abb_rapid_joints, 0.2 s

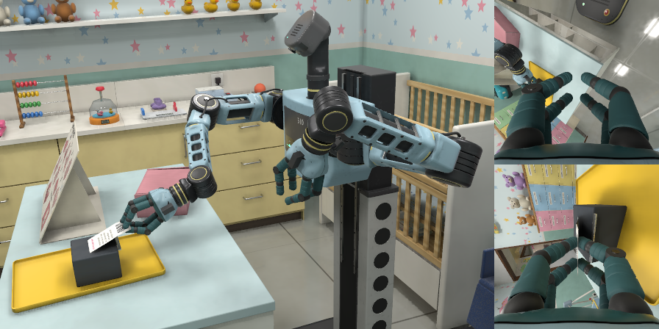R joints 98 -2 -117 81 -153 70 111, 636 68 941, 94 1 -35, -35 0 -94, 0, tips 19 -4 130, 19 7 130, -19 7 130, -19 -4 130. L joints 87 108 -57 114 -50 99 127, 318 387 1083, 17 -47 -86, -29 81 -50, 11, tips 19 14 131, 19 -14 131, -19 -14 131, -19 13 131. Torso joints 628. Base. Camera 721 1275 1481, -31 -89 -32, -94 34 -5
T_ROB_R: MoveAbsJ [98.2,-2.2,-117.2,80.6,-152.6,70.3,110.7], vmax, fine, tool0;
T_ROB_R: g_MoveTo 0.0;
T_ROB_R: Set_thumb [18.7,-3.9,130.4];
T_ROB_R: Set_index [18.6,6.8,130.4];
T_ROB_R: Set_middle [-18.6,6.7,129.9];
T_ROB_R: Set_ring [-18.6,-4.2,130.3];
T_ROB_L: MoveAbsJ [86.7,108.4,-57.5,113.9,-49.7,99.4,127.2], vmax, fine, tool0;
T_ROB_L: g_MoveTo 11.3;
T_ROB_L: Set_thumb [18.5,13.7,130.8];
T_ROB_L: Set_index [18.6,-13.8,131.1];
T_ROB_L: Set_middle [-18.6,-13.7,131.2];
T_ROB_L: Set_ring [-18.6,13.4,130.9];
Set_torso [628.1];
Set_base [0.0,0.0,0.0];

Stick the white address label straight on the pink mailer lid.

T_ROB_R: MoveAbsJ [103.3,0.3,-111.2,81.5,-139.5,69.1,100.2], vmax, fine, tool0;
T_ROB_R: g_MoveTo 0.3;
T_ROB_R: Set_thumb [18.7,10.5,122.6];
T_ROB_R: Set_index [18.6,-15.1,117.9];
T_ROB_R: Set_middle [-18.6,-14.2,117.7];
T_ROB_R: Set_ring [-18.6,17.3,117.1];
T_ROB_L: MoveAbsJ [86.6,108.4,-57.7,113.9,-49.9,99.2,127.1], vmax, fine, tool0;
T_ROB_L: g_MoveTo 11.1;
T_ROB_L: Set_thumb [18.5,14.3,131.2];
T_ROB_L: Set_index [18.6,-13.5,131.3];
T_ROB_L: Set_middle [-18.6,-14.2,131.4];
T_ROB_L: Set_ring [-18.6,13.4,131.0];
Set_torso [629.2];
Set_base [-0.1,-0.1,0.0];
